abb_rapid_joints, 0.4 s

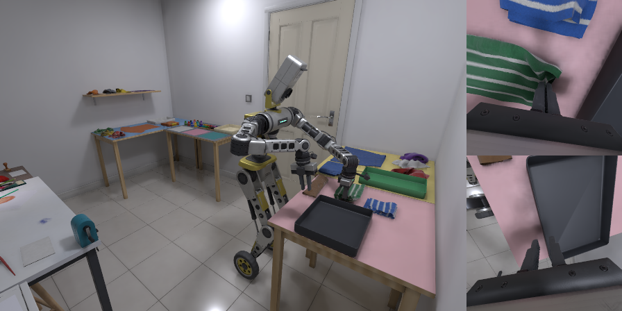R joints 84 68 -92 126 -107 79 -31, 393 -256 911, 21 0 -98, 98 2 21, 20. L joints 59 0 -67 56 50 -92 50, 510 11 787, 0 6 -100, 1 -100 -6, 2. Torso joints 402. Base. Camera 762 -1213 1429, -61 71 -34, 76 65 -2
T_ROB_R: MoveAbsJ [83.6,67.7,-91.7,125.6,-107.0,78.9,-31.3], vmax, fine, tool0;
T_ROB_R: g_MoveTo 20.4;
T_ROB_L: MoveAbsJ [59.4,0.2,-67.0,55.5,50.1,-92.0,50.0], vmax, fine, tool0;
T_ROB_L: g_MoveTo 2.0;
Set_torso [402.4];
Set_base [0.0,0.0,0.0];

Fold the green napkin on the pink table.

T_ROB_L: MoveAbsJ [60.2,-0.1,-66.5,56.0,50.3,-93.3,50.3], vmax, fine, tool0;
T_ROB_L: g_MoveTo 0.0;
Set_base [-0.1,0.0,0.0];
